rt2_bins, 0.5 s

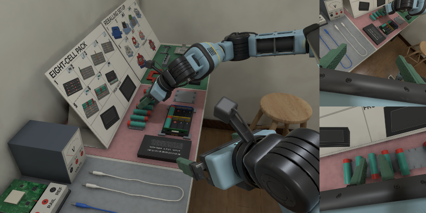R 719 -79 53, 68 -2 -73, -2 -100 0, 27. L 460 350 272, 45 -67 -59, -79 -61 9, 110. Base. Camera 468 725 634, 18 -79 -58, -98 -21 -2

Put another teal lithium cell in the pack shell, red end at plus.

0 128 130 112 128 128 130 193 128 128 128 128 128 128 0 128 128 128
